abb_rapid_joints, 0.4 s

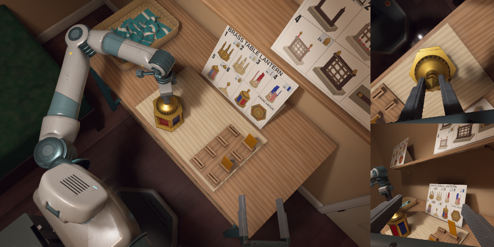R joints 23 33 41 137 -81 88 16, 471 -319 1198, 66 74 -7, 68 -64 -36, 128. L joints 96 46 -81 116 -81 100 -140, 530 224 1035, 0 0 -100, 52 85 0, 29. Torso joints 681. Base. Camera 212 -248 2166, 25 27 -93, 75 -67 0
T_ROB_R: MoveAbsJ [22.9,33.4,41.3,136.7,-80.8,87.6,16.1], vmax, fine, tool0;
T_ROB_R: g_MoveTo 128.0;
T_ROB_L: MoveAbsJ [95.7,46.1,-81.0,116.1,-80.9,100.0,-140.3], vmax, fine, tool0;
T_ROB_L: g_MoveTo 28.8;
Set_torso [680.8];
Set_base [0.0,0.0,0.0];

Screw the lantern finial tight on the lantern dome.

T_ROB_L: MoveAbsJ [95.4,46.1,-80.6,116.2,-80.9,100.3,-145.7], vmax, fine, tool0;
T_ROB_L: g_MoveTo 22.4;
Set_base [0.0,-0.1,0.0];
